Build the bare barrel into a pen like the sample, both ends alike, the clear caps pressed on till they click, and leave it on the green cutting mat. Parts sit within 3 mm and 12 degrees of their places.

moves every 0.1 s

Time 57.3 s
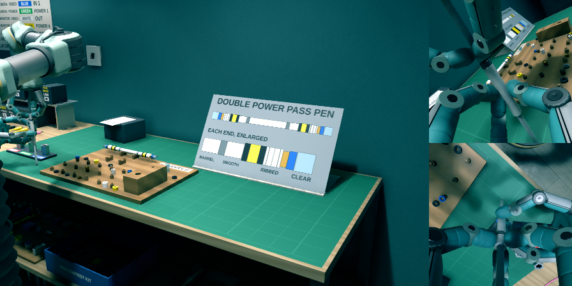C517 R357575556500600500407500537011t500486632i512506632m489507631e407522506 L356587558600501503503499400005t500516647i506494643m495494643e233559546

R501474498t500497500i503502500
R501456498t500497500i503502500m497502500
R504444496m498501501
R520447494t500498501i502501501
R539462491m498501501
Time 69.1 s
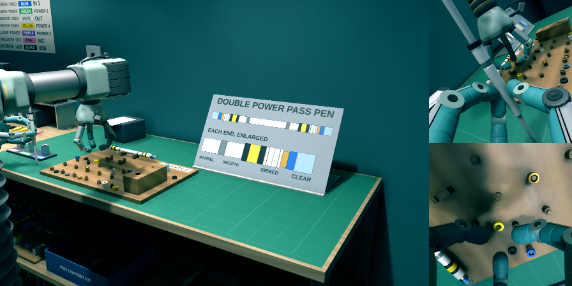C517 R405602554500600500400500503027t500478632i519511633m482511632e437536491 L356587558600501503503499400005t500516647i506495644m495494643e233559545

R503516499 Lt502478488
Lt502478488
Lt502478487
Lt502478487
Lt502478488
R500500499 Lt502478488
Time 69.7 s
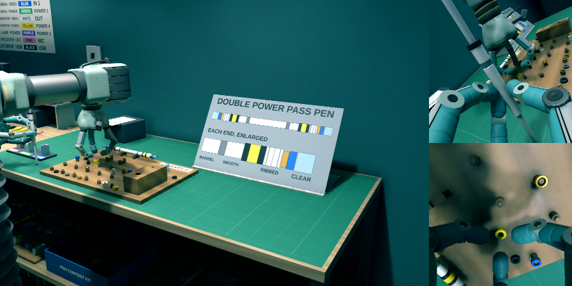C517 R405605554500600500400500503027t500478632i519511633m482511632e437539491 L356587558600501503503499400005t500516647i506495644m495494643e233559545

R500505500500502500500 Lt502478488
R501510501500504500500 Lt502478488
R501515501 Lt502478488
R501516500 Lt502478488
R500514500 Lt502478488
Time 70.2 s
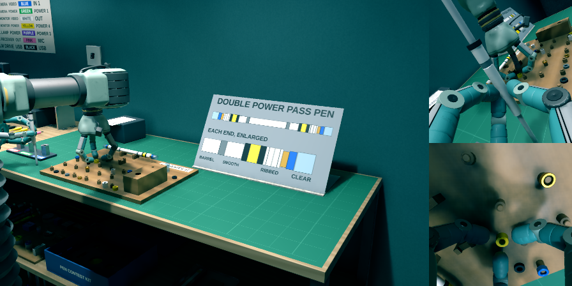C517 R406610555500600500400500507027t500478632i519511633m482511632e436542492 L356587558600501503503499400005t500516647i506495644m495494643e233559545

R500512499 Lt502478488
Lt502478488
R501503499 Lt502478488
Lt502478488
Rm499500501 Lt502478488
Rt500499501 Lt502478488
Lt502478488m509513492
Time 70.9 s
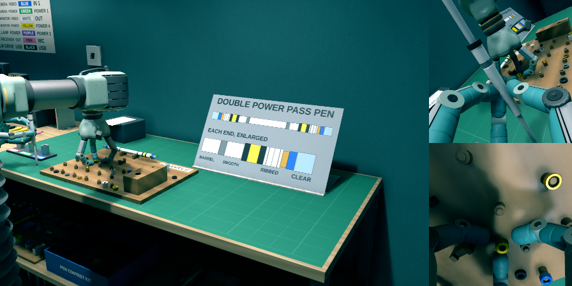C517 R405612555500600500400500507027t500478632i519511632m482511632e436543492 L356587558600501503503499400005t500516647i506495644m495494643e233559546

Rt500505501i493497501m504498501 Lt502478488
Ri492496501 Lt502478488
Rt500505500i496498500 Lt502478487
Rt500504500i495497500m504497500 Lt502478487
Rt500504500m504497500 Lt502478487
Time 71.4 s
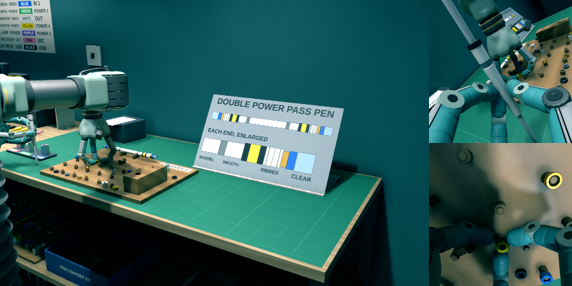C517 R405612555500600500400500507017t500483633i514508633m485509633e436543492 L356587558600501503503499400005t500516647i506495644m495494643e233559546

Rm504497500 Lt502478488
Rt500501499i498499499m502499499 Lt502478488
Rt500502498i495497497m504497497 Lt502478488
Rt500503497i494497496m505497496 Lt502478487
Rt500503498i495497497m505497497 Lt502478487
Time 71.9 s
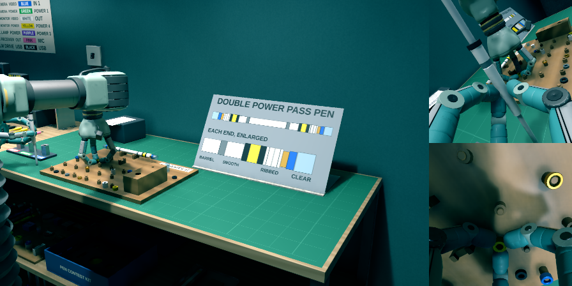C517 R405612555500600500400500507010t500486631i510506631m488507631e436544492 L356587558600501503503499400005t500516647i506495644m495494643e233559546

Ri496498498 Lt502478488
Lt502478488
Lt502478488
Lt502478487
R501497498 Lt502478487
R501491498 Lt502478488
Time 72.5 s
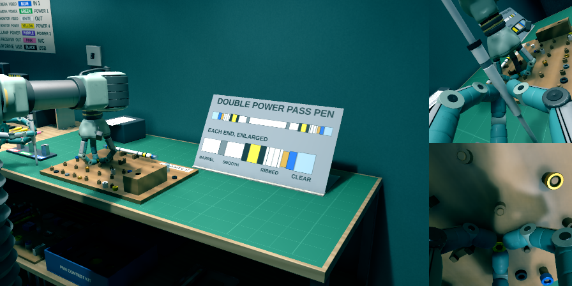C517 R405612555500600500400500507009t500486631i510506631m488507631e436544492 L356587558600501503503499400005t500516647i506495644m495494643e233559546

R500481498 Lt502478488
R498468499t500502500i498498499m502499499 Lt502478488
R492457499501501500500t500501500i498499499 Lt502478488
R483448499500503500500 Lt502478488
R473443499500506500500m502499499 Lt502478488
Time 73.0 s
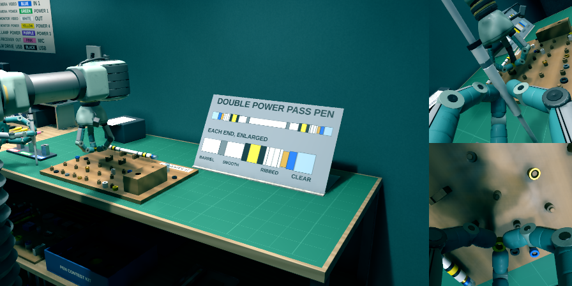C517 R404600555500600501400500508010t500486632i510506632m488507631e436536492 L356587558600501503503499400005t500516647i506495644m495494643e233559545

R467441500500507500500 Lt502478488
R464441500500508500500 Lt502478487
R463441500500508501500 Lt502478487
R463441499500508501500 Lt502478487
R463442499500508501500e471467511 Lt502478488
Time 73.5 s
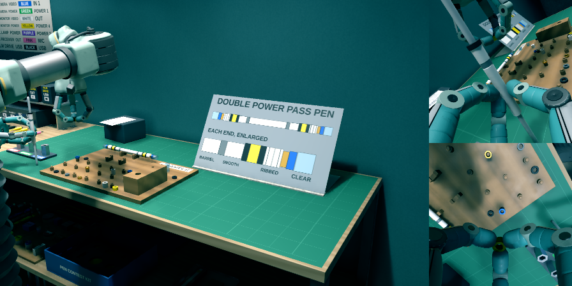C517 R389576555500600501402500519010t500486632i510506632m488507632e428520496 L356587558600501503503499400005t500516647i506495644m495494643e233559545

R460445499500508500500e467469511 Lt502478488
R455450500500508500500 Lt502478488
R450460500500508500500 Lt502478488
R446472500500508500500 Lt502478488
R449485500500508500500 Lt502478487
